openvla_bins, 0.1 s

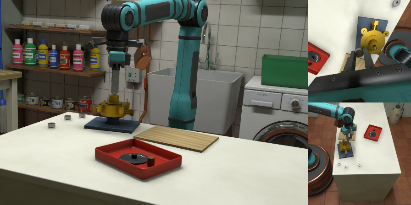R -127 -47 1200, -6 98 21, -16 -21 96, 23. Camera 351, 6 -98 -21

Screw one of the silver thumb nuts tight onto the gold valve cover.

129 133 130 130 91 120 0
